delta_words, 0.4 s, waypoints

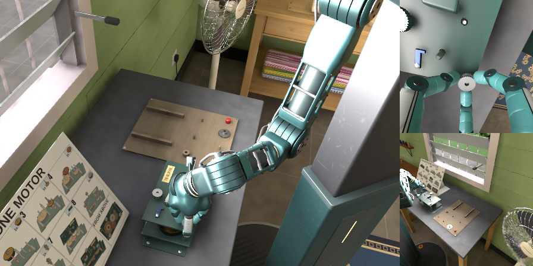R 40 796 504, 0 100 0, 87 0 -50, 24, tips 0 -20 152, 18 11 152, -17 10 152. Base. Camera 892, 6 70 71, 100 -9 0

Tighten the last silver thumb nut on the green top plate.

R up 1 away 1 ccw 49 open 5t500499500i500500500m499500500 B500500500
